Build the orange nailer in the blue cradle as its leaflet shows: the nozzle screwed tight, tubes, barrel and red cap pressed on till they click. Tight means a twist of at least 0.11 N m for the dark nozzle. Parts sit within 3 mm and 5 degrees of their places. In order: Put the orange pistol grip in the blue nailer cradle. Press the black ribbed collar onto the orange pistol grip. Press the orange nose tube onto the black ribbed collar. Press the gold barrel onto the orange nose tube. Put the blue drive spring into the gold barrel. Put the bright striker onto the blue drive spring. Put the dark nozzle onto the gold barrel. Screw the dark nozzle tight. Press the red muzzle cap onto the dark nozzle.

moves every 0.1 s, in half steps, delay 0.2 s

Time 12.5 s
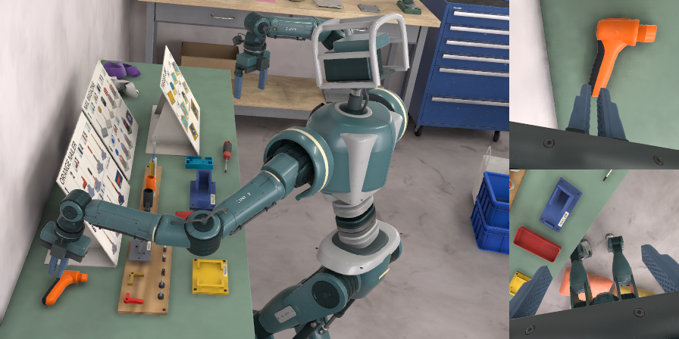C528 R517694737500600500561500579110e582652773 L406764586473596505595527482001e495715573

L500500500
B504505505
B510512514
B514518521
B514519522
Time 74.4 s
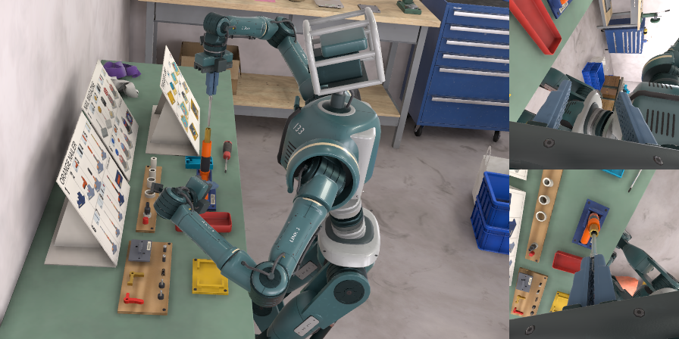C528 R488698733501600500577500563003e538659786 L496727636540536584541411519055e534730551

R500536500
R500534500
R501528498
R500516500
R500504500
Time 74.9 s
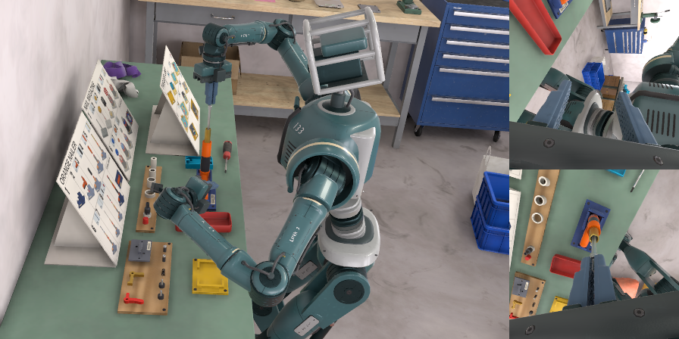C528 R488706733501600500577500563003e538662788 L496727636540536584541411519055e534730551

hold
hold
R500522500
R500546500
R500564500
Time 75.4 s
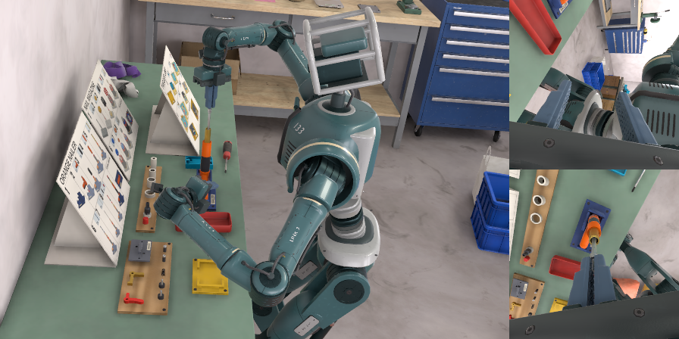C528 R488709733500600500577500563003e538663788 L496727636540536584541411519055e534730551

R500566500e497520508
R500556500e499516506
R500542500499500502515e500512504
R500522500
R502508501
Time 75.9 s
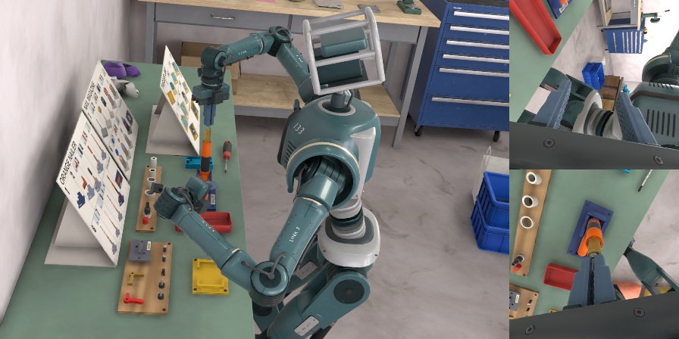C528 R487724733500600500577500563008e537668790 L496727636540536584541411519055e534730551

hold
hold
hold
R498476496500500500514
R492456490500502500500
R475462468501506498500
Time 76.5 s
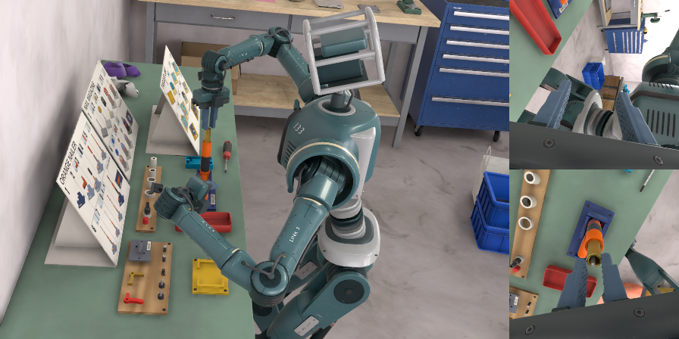C528 R488725733500600500577500563020e537668790 L496727636540536584541411519055e534730551

R455482444501512498500
R446516431500514500500
R446544431499516502500e437498442
R450560436499516502500e440506442
R449566438500516500500e441514440
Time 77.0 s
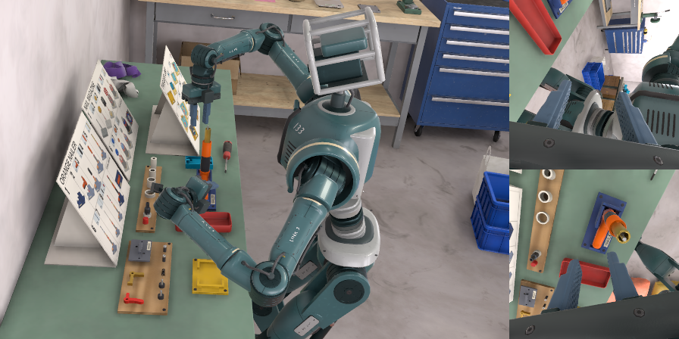C528 R478721721501600500583500556032e523664777 L496727636540536584541411519055e534730551

R449568438500516500500
R451568439499516502500
R451566439499516502500
R451566439499516502500
R452568437501516503500
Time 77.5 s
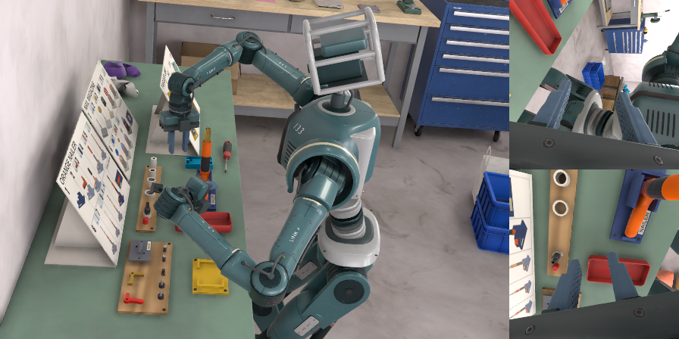C528 R464738704501600500590499543032e508670760 L496727636540536584541411519055e534730551

R451568439501516503500
R452564440499516502500
R456562445499514502500
R469554462500510500500
R481542481500506500500
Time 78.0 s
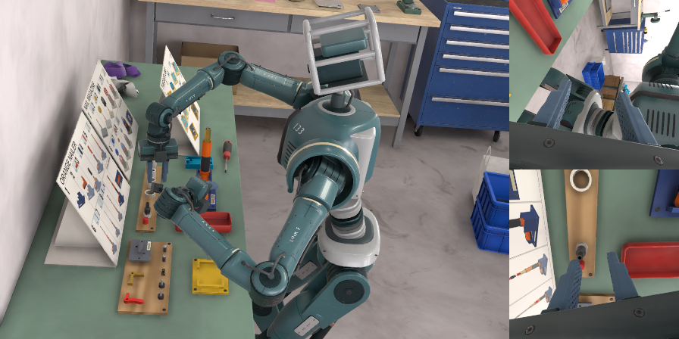C528 R451756687500600500596500529032e498683740 L496727636540536584541411519055e534730551

R491524495
hold
R499500502501500503500
R499500502
hold
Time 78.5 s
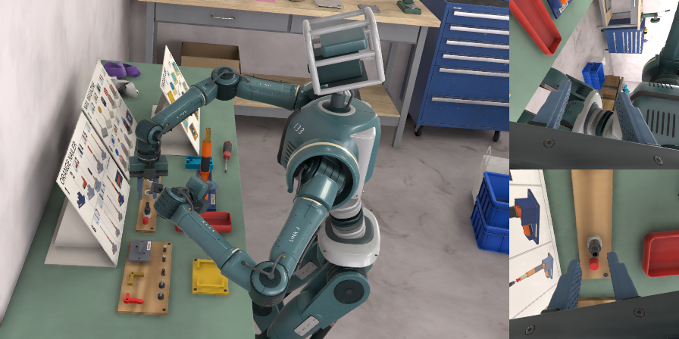C528 R448763683500600500597500526032e497687735 L496727636540536584541411519055e534730551

R500502500
R502516501
R503530502
R502540501
R500542500
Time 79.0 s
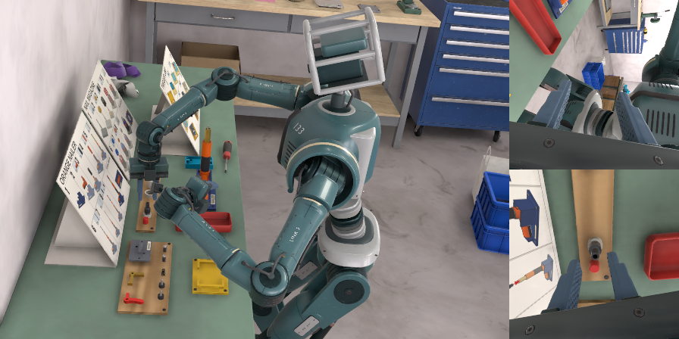C528 R448767683500600500597500526032e497689735 L496727636540536584541411519055e534730551

R500538500
R500532500
R500518500
hold
R500500500
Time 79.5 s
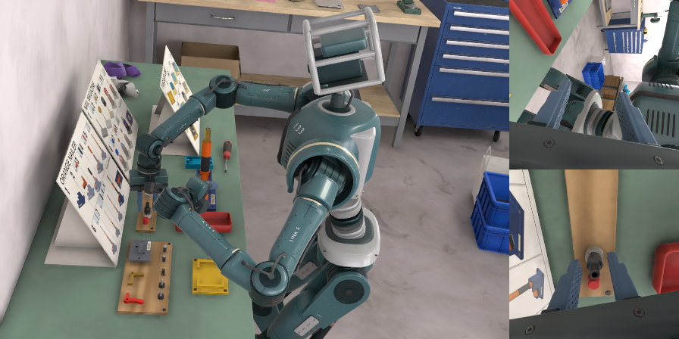C528 R448776683500600500597500526032e497694734 L496727636540536584541411519055e534730551

R500500500500500500468
hold
hold
hold
hold
hold
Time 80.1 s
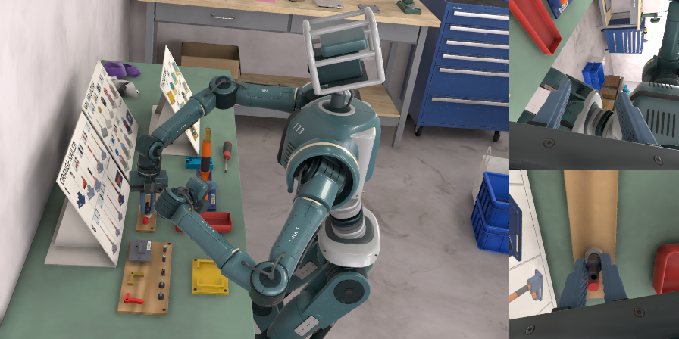C528 R448776683500600500597500526017e497694734 L496727636540536584541411519055e534730551

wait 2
R500476500e500480500
R502452501
R508428510500494500500
R516416519498484499500
R524422534498474499500
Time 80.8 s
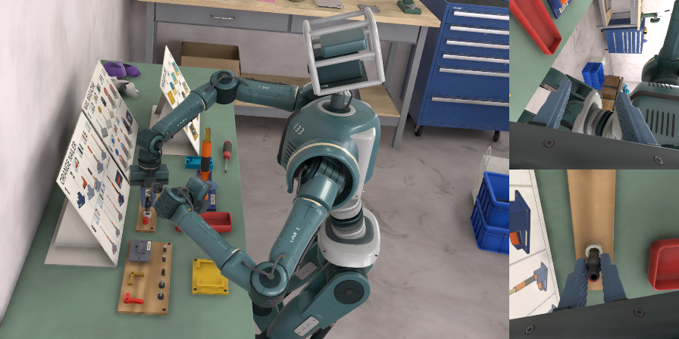C528 R449767684499600500596500528017e497688736 L496727636540536584541411519055e534730551

R531436541501468498500
R534444544501466498500
R535444545500464500500
R535446545500464500500
R535446545501464498500
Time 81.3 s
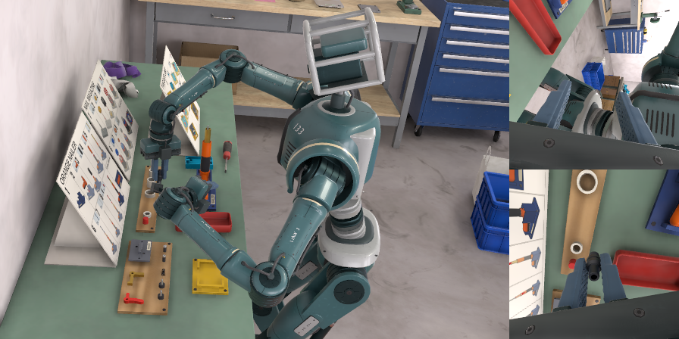C528 R457748695499600500584501554017e503676752 L496727636540536584541411519055e534730551

R535446545501466498500e532468548
R535444545501466498500
R535444545501464498500
R535446545501464498500
R535446545500466500500
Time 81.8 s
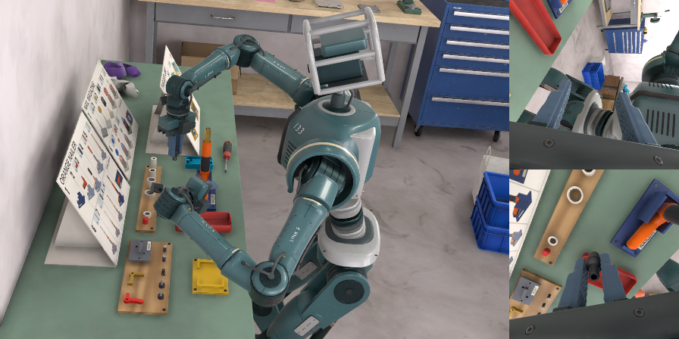C528 R467733707500600500562500579017e512669766 L496727636540536584541411519055e534730551

R535444545500466500500
R535444545501464498500
R535446545501464498500
R535450545501466498500e543490536
R539458548501466498500e545494537
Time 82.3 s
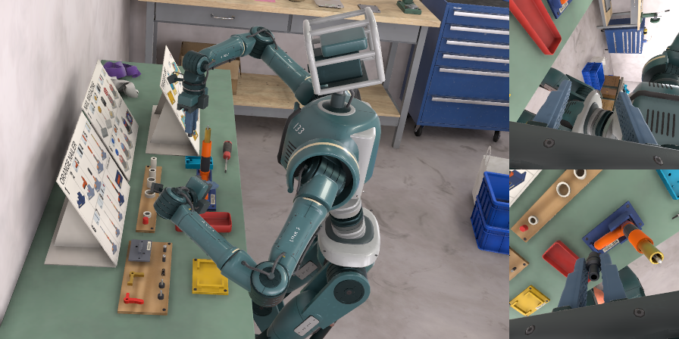C528 R477718719500600500532500595017e524665778 L496727636540536584541411519055e534730551

R541474551500466500500e547504541
R540490553500468500500
R530510540501478498500
R517522522501480498500
R506518509501454498500
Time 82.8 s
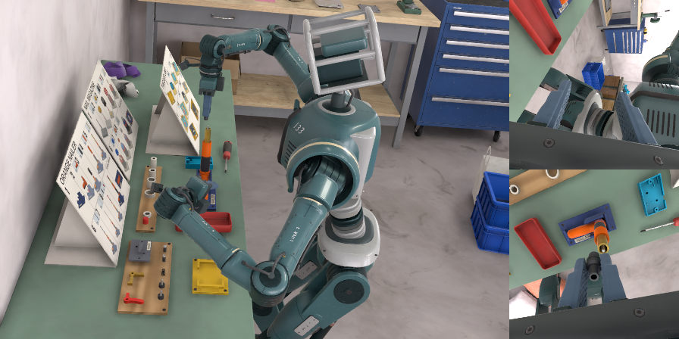C528 R487713732500600500504500600017e535667789 L496727636540536584541411519055e534730551

R502506504500424500500
R500500500500408500500e499508502
R500500500500412500500
R498500499500444500500
R500500500
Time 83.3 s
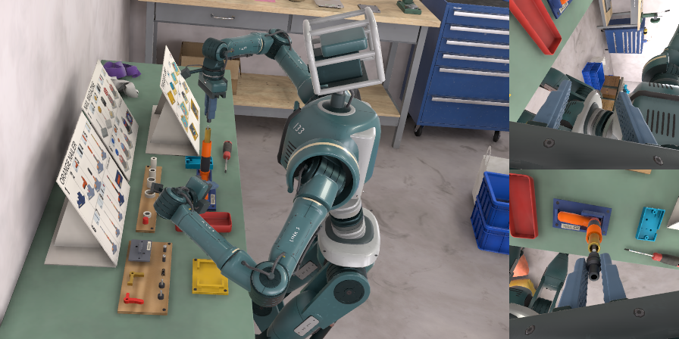C528 R488715733500600500442500581017e536671790 L496727636540536584541411519055e534730551

hold
R500500500500500500500
hold
R500502500
R500514500
R499526502
R499526502
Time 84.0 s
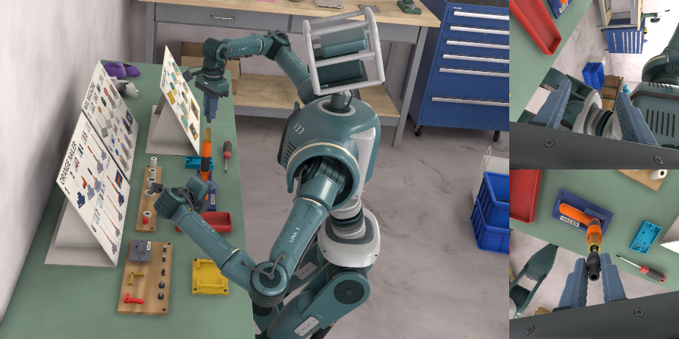C528 R488716733500600500435500576017e536672790 L496727636540536584541411519055e534730551

R500522500
R500518500
R500514500500508500500
R500508500500546500500e503492499
R500506500500588500500e504490500
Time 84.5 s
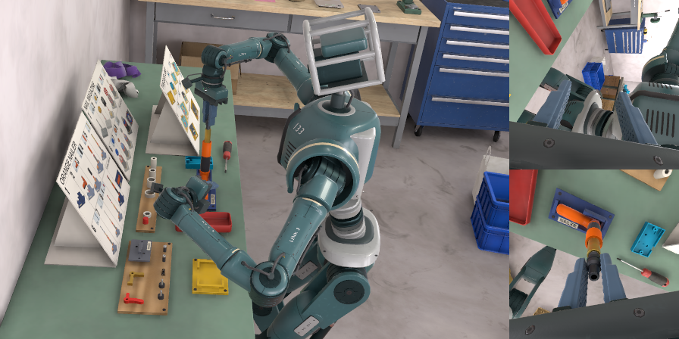C528 R488722734500600500436500576017e535674791 L496727636540536584541411519055e534730551

R500506500500608500500
R500506500500610500500e503492499
R500506500500612500500
R500506500500612500500e504488498
R500506500500612500500
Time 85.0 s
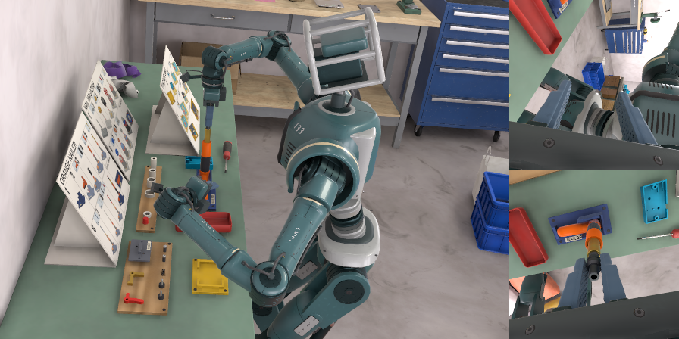C528 R488722733500600500514500599017e536671791 L496727636540536584541411519055e534730551

R500506500500612500500
R500506500500612500500e504488498
R500506500500612500500
R500506500500614500500
R500506500498614499500e504488498
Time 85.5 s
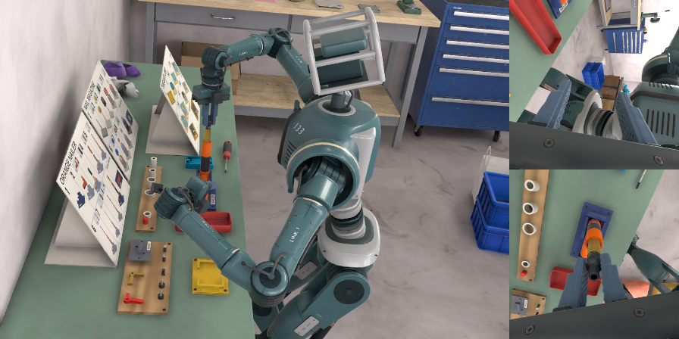C528 R488722733500600500592500538017e537668790 L496727636540536584541411519055e534730551

R500506500498612499500
R500506500500612500500
R500506500500612500500e505486496
R502506501500612500500
R502506501500612500500
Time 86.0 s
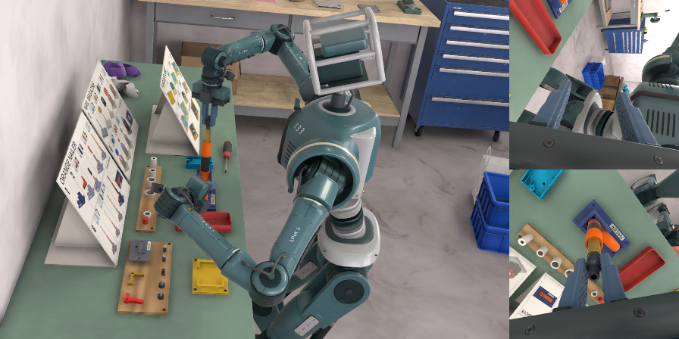C528 R488722733500600500580500440017e538665789 L496727636540536584541411519055e534730551

R500506500500612500500e501486494
R500506500501614498500
R500506500501614498500e503480492
R500508500500612500500
R502508501500612500500
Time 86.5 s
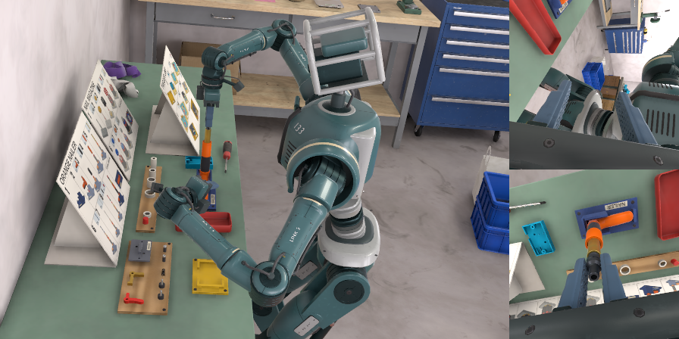C528 R487722733500600500488500401017e539660787 L496727636540536584541411519055e534730551

R502506501498612499500e502502501
R500506500498612499500
R500506500500612500500
R501506498501614498500e497500498
R501506498500614500500
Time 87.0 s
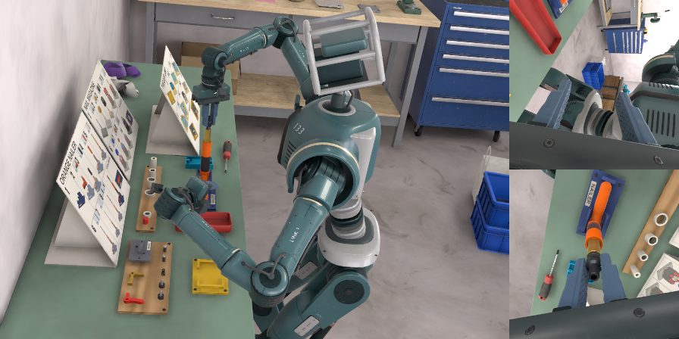C528 R487723734500600500408499460017e540658787 L496727636540536584541411519055e534730551

R500506500500604500500
R500506500498566499500
hold
hold
hold
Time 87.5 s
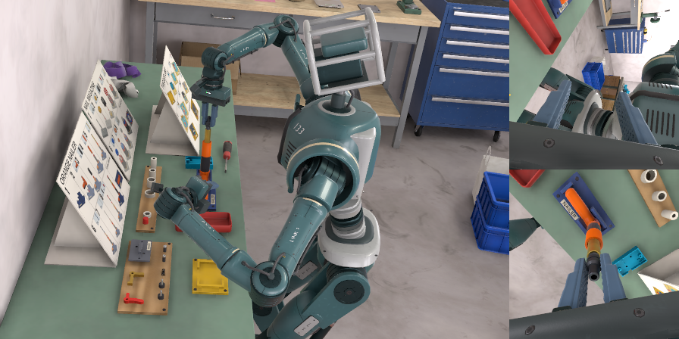C528 R488723733500600500408500539017e540658786 L496727636540536584541411519055e534730551

R500506500500502500510
hold
hold
hold
R500500500500474500500
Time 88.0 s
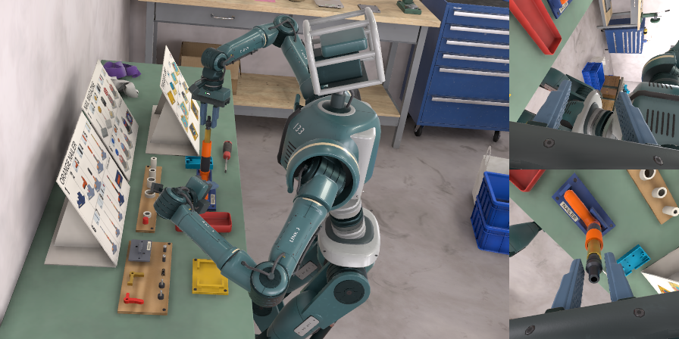C528 R487723733500600500408500540027e540658786 L496727636540536584541411519055e534730551

R500500500500432500500
R500500500500402500500
R500498500500392500500e495512504
R500500500500390500500
R500500500500390500500
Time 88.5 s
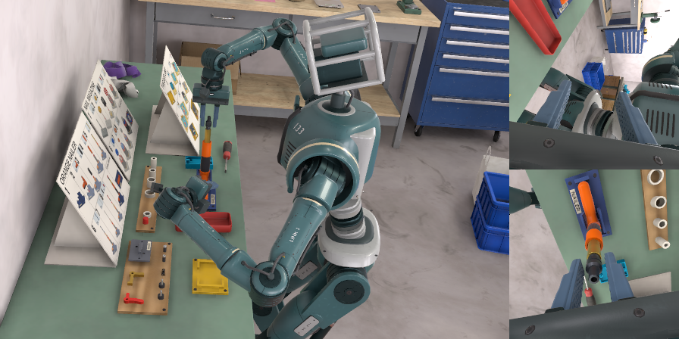C528 R488723733500600500403500477027e539661788 L496727636540536584541411519055e534730551

R500500500500390500500
R500498500500392500500e498510503
R500500500500392500500
R500500500500390500500
R500500500500390500500e499512506
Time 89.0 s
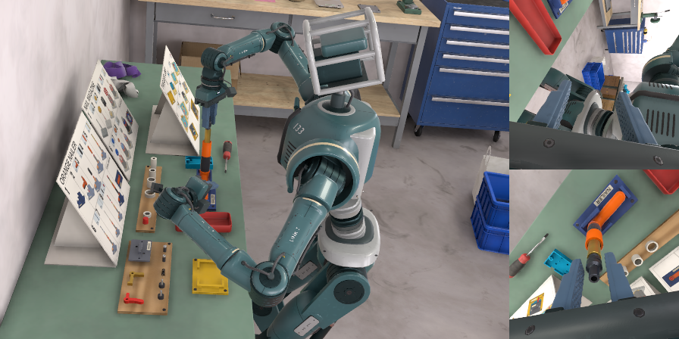C528 R488723733500600500469500405027e538665789 L496727636540536584541411519055e534730551

R500500500500392500500
R500500500500392500500
R500500500500390500500e498510503
R500498500500390500500
R501498498500390500500
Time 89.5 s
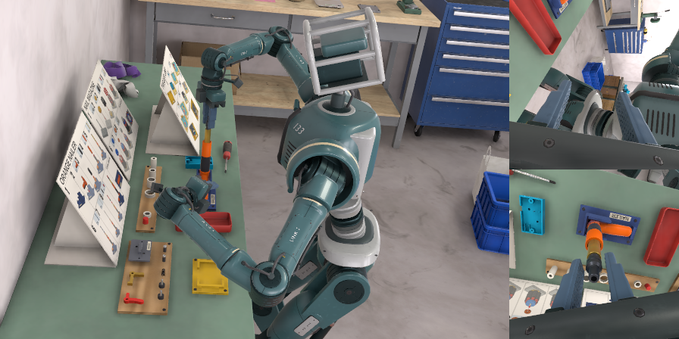C528 R488723734500600500565500424027e537668790 L496727636540536584541411519055e534730551

R500500500498392499500e500512504
R500500500498392499500
R500500500500390500500
R500500500500390500500e497508501
R500500500500392500500
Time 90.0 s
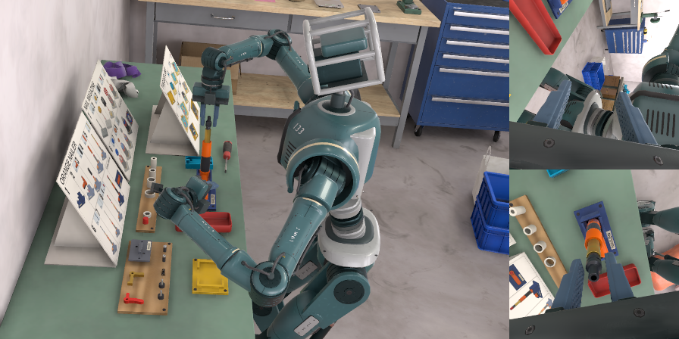C528 R488723733500600500599500517027e536672791 L496727636540536584541411519055e534730551

R498498499500390500500
R500500500500390500500e497506501
R500500500500392500500
R500500500500392500500
R500500500500390500500
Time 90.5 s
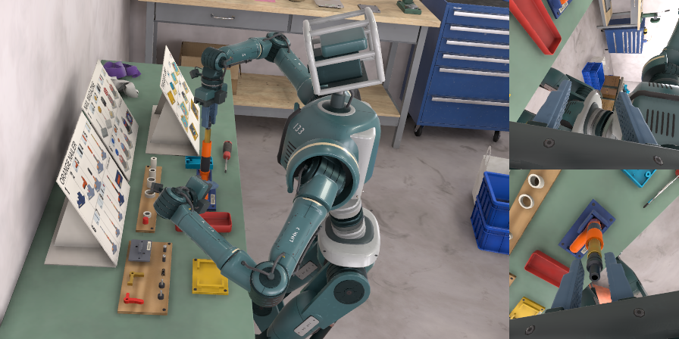C528 R488723733500600500546500589027e535673791 L496727636540536584541411519055e534730551

R499500502500390500500e499506502
R500500500500390500500
R500500500500416500500
R500500500500460500500
R500500500500490500500
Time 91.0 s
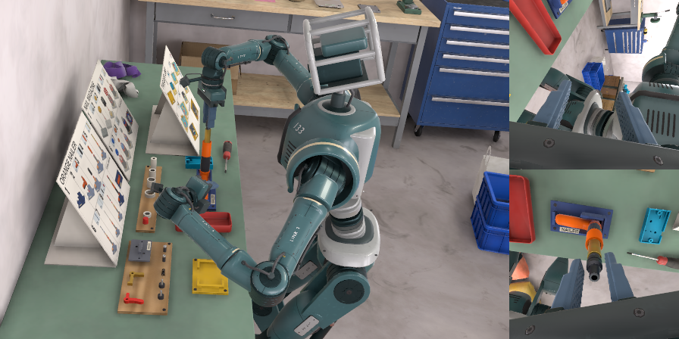C528 R488723733500600500450500587027e535676791 L496727636540536584541411519055e534730551

hold
hold
R500500500500500500473
hold
hold
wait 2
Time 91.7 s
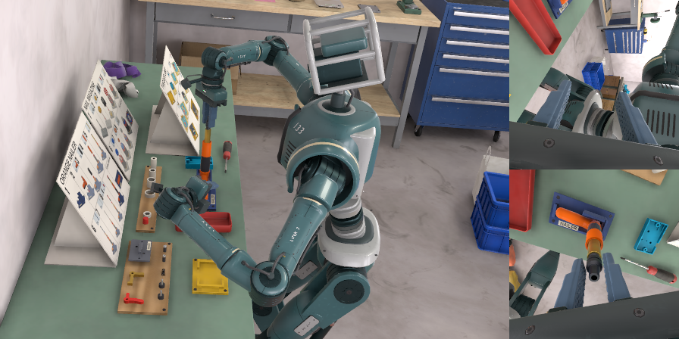C528 R488723733500600500442500581017e535677791 L496727636540536584541411519055e534730551

hold
R500500500500526500500
R500500500500570500500e502488497
R500500500500600500500
R500500500500610500500
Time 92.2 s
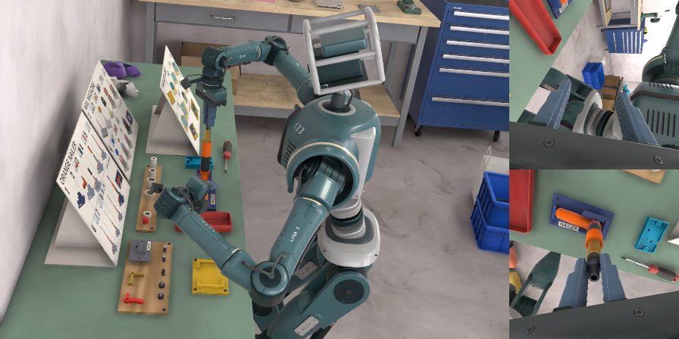C528 R488723733500600500454500589016e535676791 L496727636540536584541411519055e534730551

R500500500500610500500
R500500500500610500500e502486497
R500500500500612500500
R500500500500612500500
R500500500500612500500
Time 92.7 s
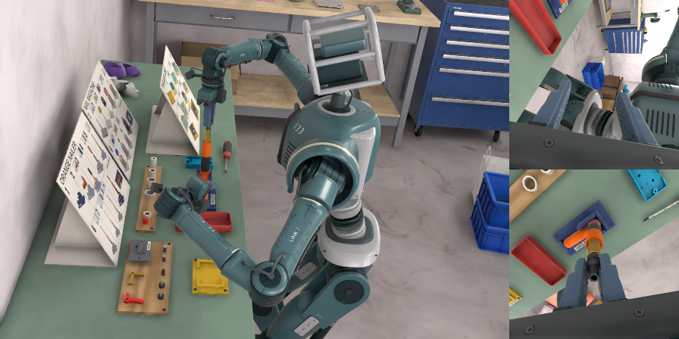C528 R488723733500600500552500586016e536673791 L496727636540536584541411519055e534730551

R500500500500612500500e504486498
R501500498500612500500
R501500498500612500500
R500500500500612500500e504488498
R500500500500610500500
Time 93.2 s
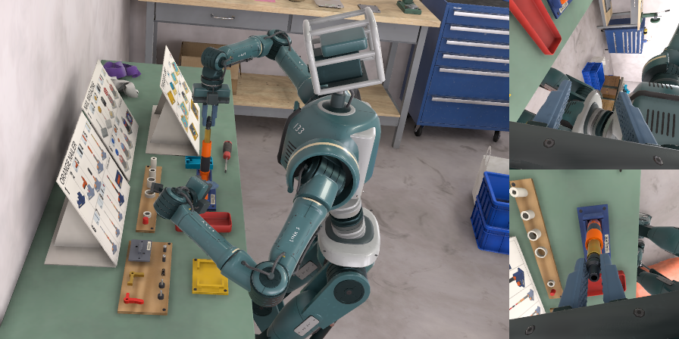C528 R488723733500600500600500498016e536671790 L496727636540536584541411519055e534730551

R500500500500610500500
R500500500500612500500e504486498
R500500500500612500500
R500500500500612500500
R500500500500612500500e505486496
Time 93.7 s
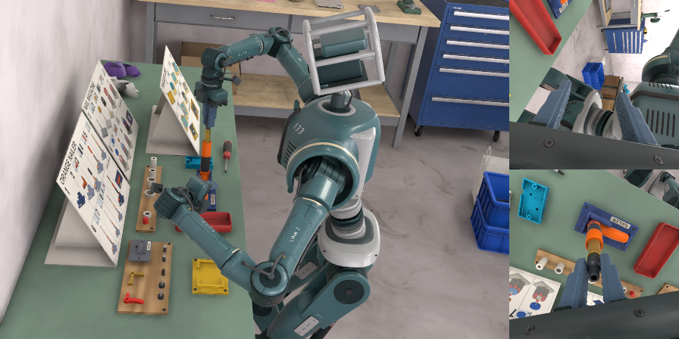C528 R488723734500600500548500412016e537667790 L496727636540536584541411519055e534730551

R500500500500612500500
R500500500500612500500
R500500500502610501500e503484495
R500500500502610501500
R500500500500612500500
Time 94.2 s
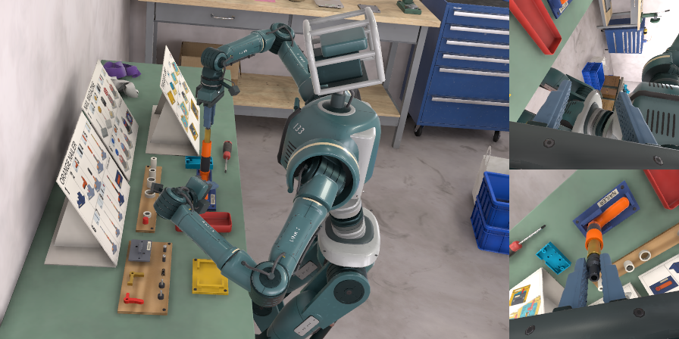C528 R488723733500600500448500414016e538664789 L496727636540536584541411519055e534730551

R500500500500612500500e505482491
R500500500500612500500
R500500500500612500500
R500500500500612500500e504480490
R500500500500586500500
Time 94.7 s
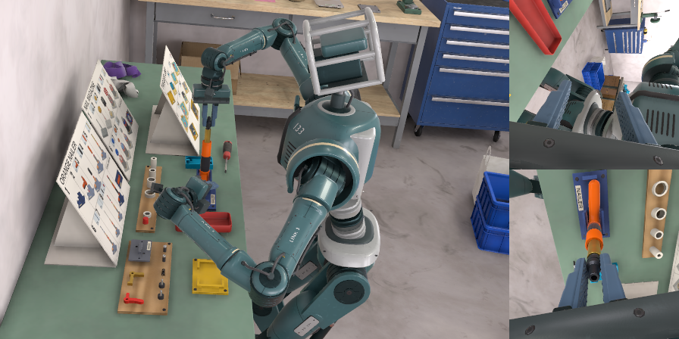C528 R488723733500600500400500502016e540660787 L496727636540536584541411519055e534730551

R500500500500542500500
hold
hold
R500500500500500500510
hold
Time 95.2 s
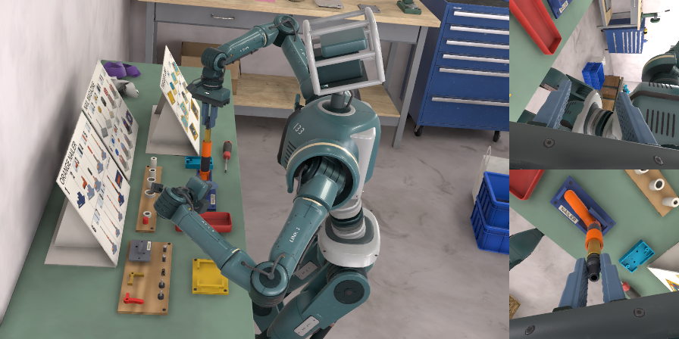C528 R488723733500600500413500549016e540657786 L496727636540536584541411519055e534730551

hold
hold
R500500500500492500500
R500500500500452500500
R500500500500412500500
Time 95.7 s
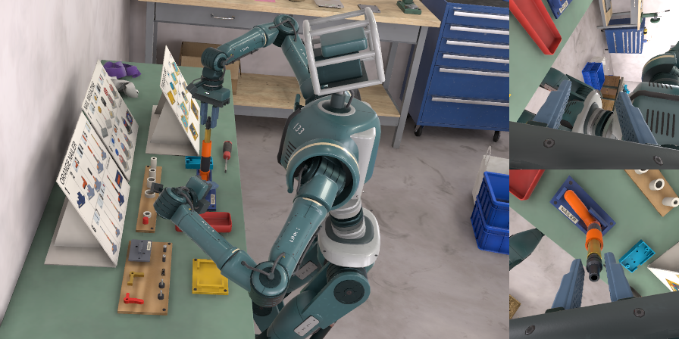C528 R488723733500600500413500550026e540657786 L496727636540536584541411519055e534730551

R500500500500392500500e494514506
R500500500500390500500
R500500500500388500500
R500502500500388500500
R500500500500388500500e496512502
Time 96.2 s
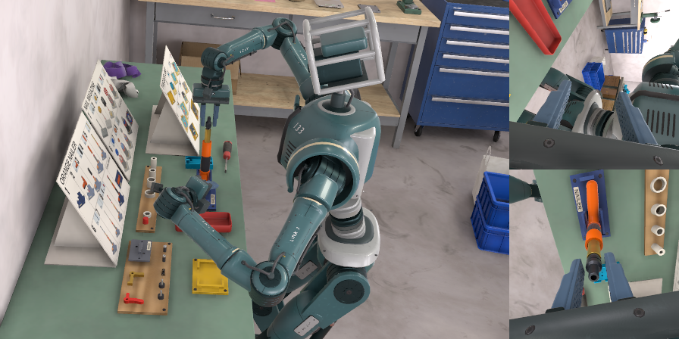C528 R488723733500600500406500466026e539662788 L496727636540536584541411519055e534730551

R500500500500390500500
R500500500500390500500
R500500500500388500500e497512505
R500500500500388500500
R501500498500388500500
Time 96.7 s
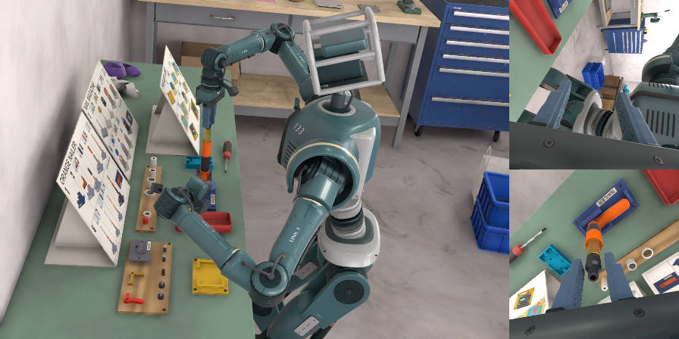C528 R488723734500600500482500402026e538666789 L496727636540536584541411519055e534730551

R500500500500388500500e498512503
R499500502500388500500
R500500500500390500500
R500502500498390499500e498510503
R500500500498388499500
